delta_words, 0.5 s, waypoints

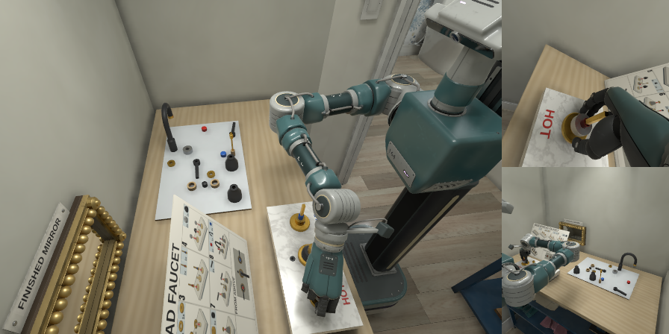R 152 635 186, -2 100 -1, -21 -2 -98, 41, tips 15 19 125, 24 74 125, 6 75 125, -10 40 66, -21 39 59. Base. Camera 717, -2 74 68, 100 2 0

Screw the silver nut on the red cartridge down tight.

R near 1 tipaway 1 ccw 48 tipleft 1 open 1t500500499i500499500m500499499r500500500l500500500 B500500501
